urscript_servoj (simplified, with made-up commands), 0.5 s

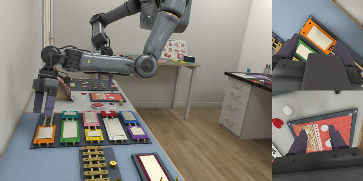R joints 61 35 -106 118 -70 -37 80, 263 -142 881, 0 0 -100, -100 1 0, 56. L joints 19 16 -6 80 1 -91 26, 567 390 927, 13 30 -95, 45 -87 -21, 94. Torso joints 638. Base. Camera 475 1273 1276, -27 -92 -27, -96 25 10
right: servoj([1.0579, 0.6191, -1.8576, 2.0581, -1.2262, -0.6418, 1.3938])
right: rq_move(103)
left: servoj([0.3382, 0.2846, -0.1108, 1.3974, 0.0208, -1.5896, 0.4576])
left: rq_move(0)
set_torso([0.638])
set_base([0.000, 0.000, 0.0000])

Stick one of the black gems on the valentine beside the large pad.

right: servoj([0.9908, 0.8758, -1.9492, 2.2021, -1.0491, -0.7724, 1.1936])
left: servoj([0.3394, 0.2854, -0.1112, 1.3982, 0.0208, -1.5911, 0.4577])
